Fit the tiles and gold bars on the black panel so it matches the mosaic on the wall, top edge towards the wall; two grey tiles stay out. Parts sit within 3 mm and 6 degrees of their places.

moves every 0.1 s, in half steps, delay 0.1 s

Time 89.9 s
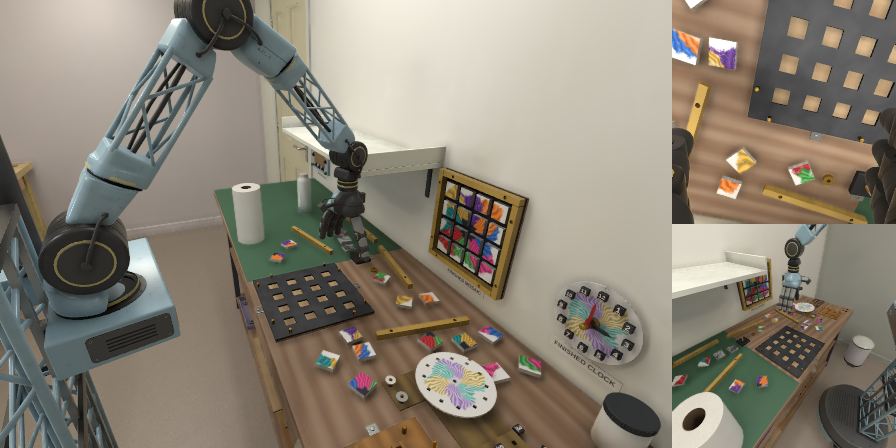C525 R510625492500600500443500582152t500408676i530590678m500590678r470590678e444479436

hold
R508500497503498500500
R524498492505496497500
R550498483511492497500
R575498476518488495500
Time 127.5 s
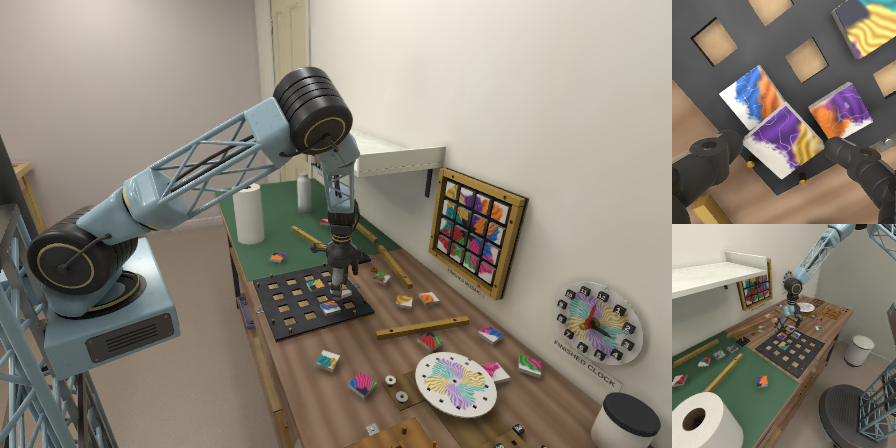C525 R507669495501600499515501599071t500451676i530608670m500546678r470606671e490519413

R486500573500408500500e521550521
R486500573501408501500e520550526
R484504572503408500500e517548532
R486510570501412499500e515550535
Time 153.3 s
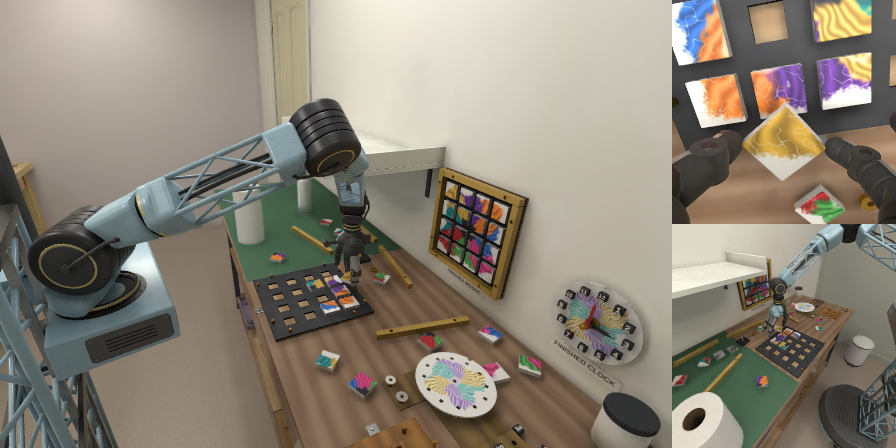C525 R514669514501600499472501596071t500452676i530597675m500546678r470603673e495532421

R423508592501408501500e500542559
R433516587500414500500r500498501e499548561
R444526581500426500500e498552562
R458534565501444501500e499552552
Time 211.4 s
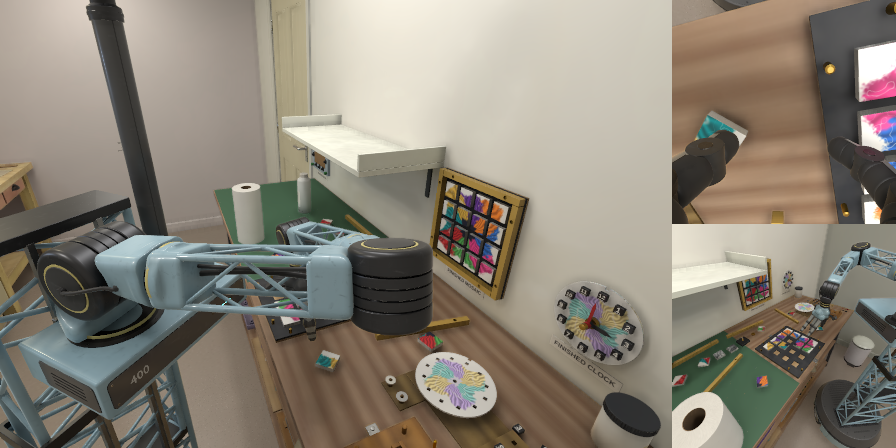C525 R485670448511599497483505598078t500448676i530622659m500549678r470625657e520568352

R553510426501472514500e457496389
R546520437502476513500e461504406
R533524454503482508500e471510439
R521524470502490504500e484510464
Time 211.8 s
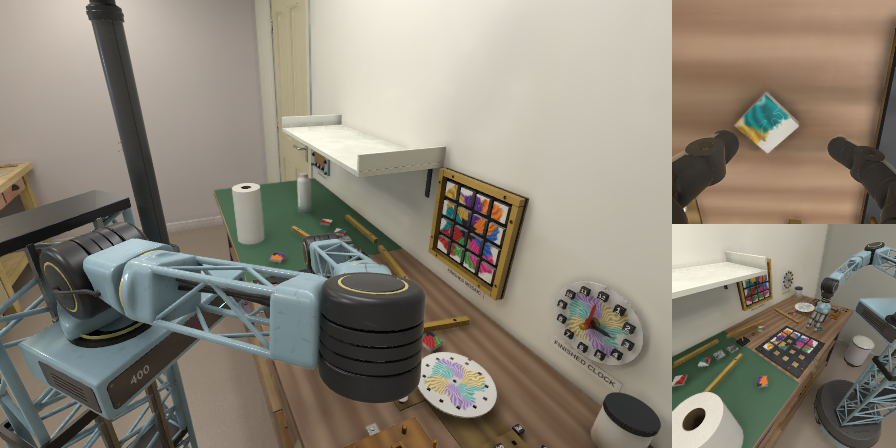C525 R496673434501600500464501593078t500448676i530622659m500549678r470624657e511567327

R509516487e494508486
Re498504496
hold
hold
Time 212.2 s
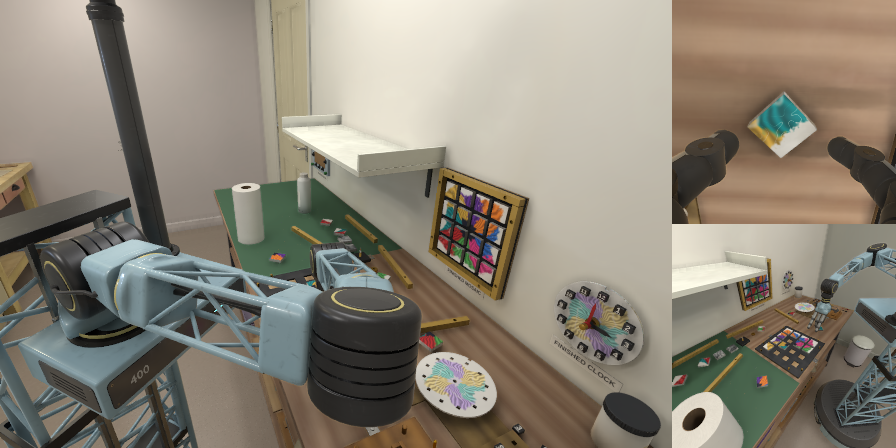C525 R497676431500600500462500592078t500448676i530622659m500549678r470624657e509569322

R500510500500498500500t500498500m500502500
R499524499t500497500m500504500
R499532499t500497500
R499534499e503528503
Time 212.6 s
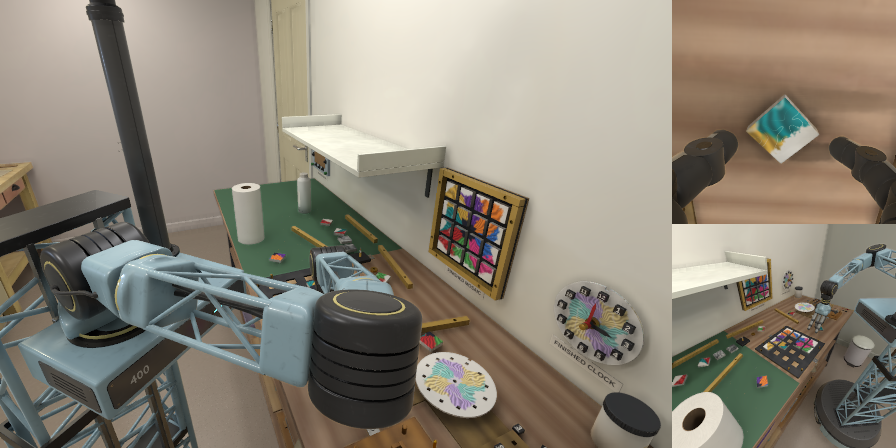C525 R497679431500600500461500592082t500447676i530622659m500552678r470624657e509570322

R499528499m500501500
R499520499
R500508500
hold
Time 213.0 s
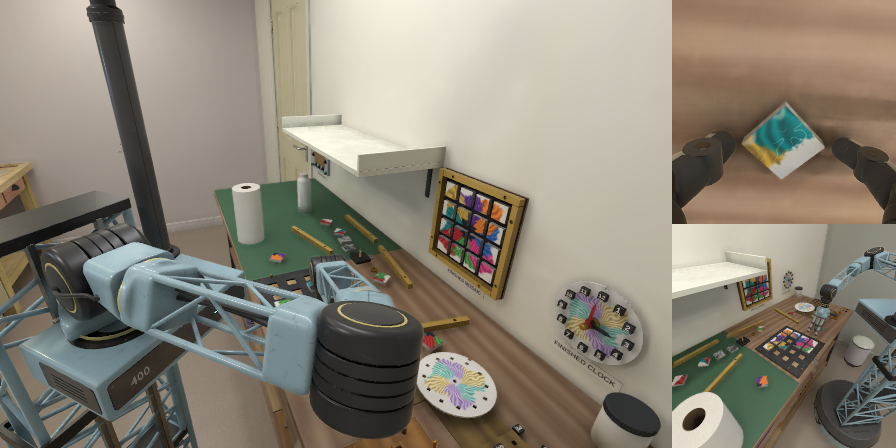C525 R497684431500600500461500592084t500445676i530622659m500553678r470624657e510574323

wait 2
Rt500504500i500503498m500496500
Rt500505500m500495500
Rt500505500m500495500
Rt500505500m500495500
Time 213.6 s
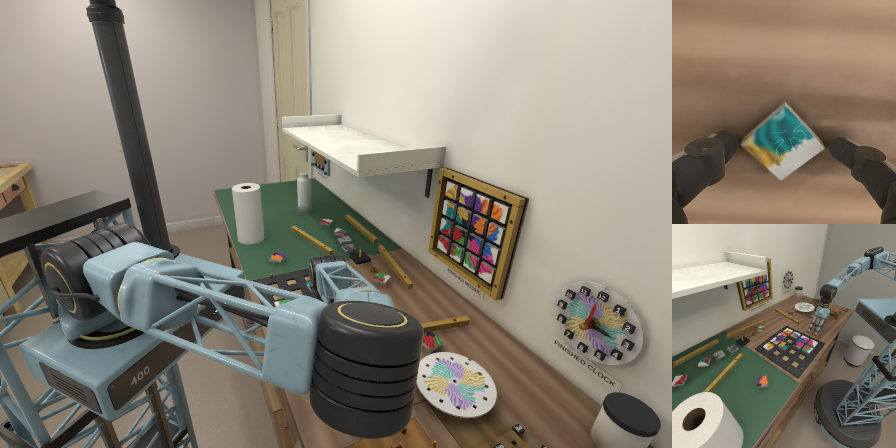C525 R497684431500600500461500592078t500448676i530624658m500550678r470624657e510575323

Rt500505500m500495500
Rt500501500m500499500
Rt500502500i500498502m500495500r500499501
Rt500505500i500493506m500491499r500495504
R500490500r500491507
R500476500t500507500i500492506m500491499r500492507
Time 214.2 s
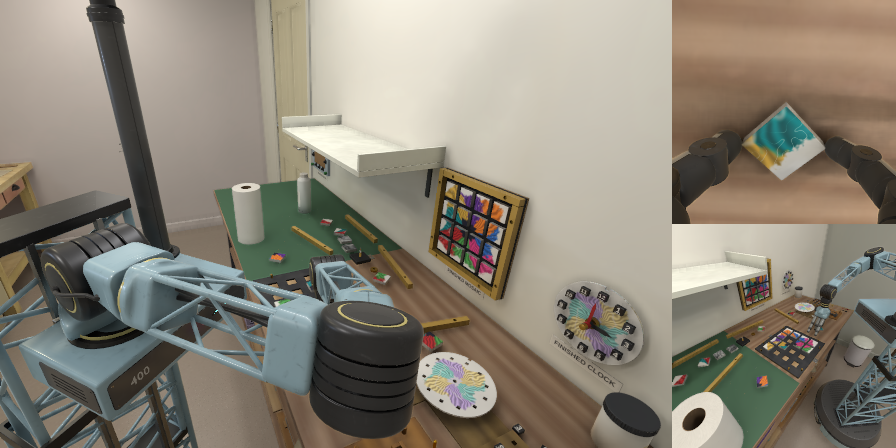C525 R497684431500600500461500592072t500451676i530623659m500546678r470623659e510575323

R497460506t500507499i500492506r500492506e499476501
R495450517500496500500i500492506r500492506e504472514
R491452540499490501500i500492505r500492505e516474536
R488460564499486501500i500492505r500493505e529482564
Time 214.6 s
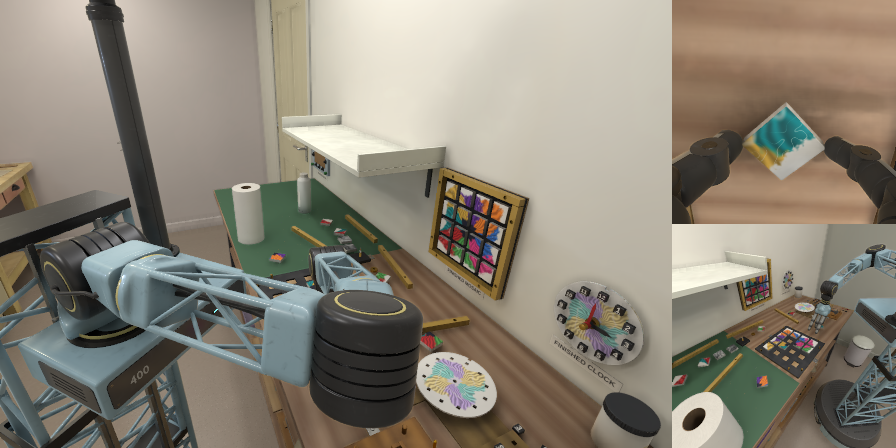C525 R497677432500600500460500592071t500452676i530613666m500546678r470613667e510570324

R484472590500482500500i500492505r500494504e539494588
R478484609500476500500i500492505r500495503e545504612
R473494621500472500500i500493504r500498501e543512632
R473498626500472500500e536514640
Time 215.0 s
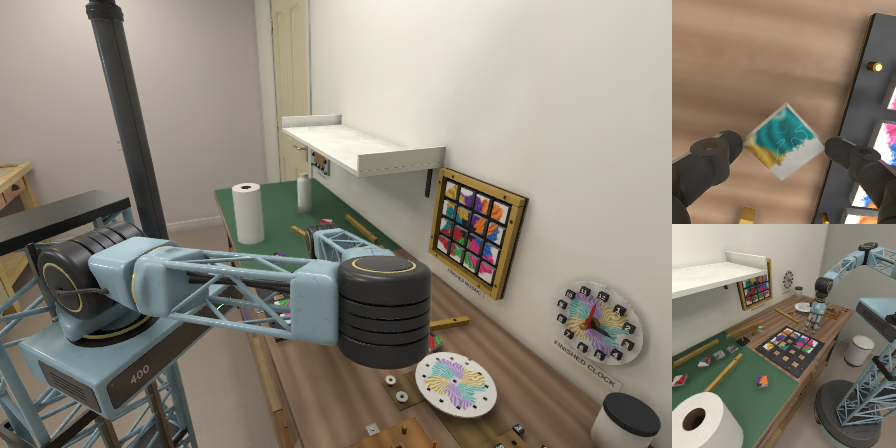C525 R493670450500600500448500585071t500452676i530603672m500546678r470605672e517568342

R474498625501472501500r500499501e526516636
R474498625503472500500e519516629
R474498622503472500500i500498501r500499500e510512627
R473500623501472499500r500502499e504518627
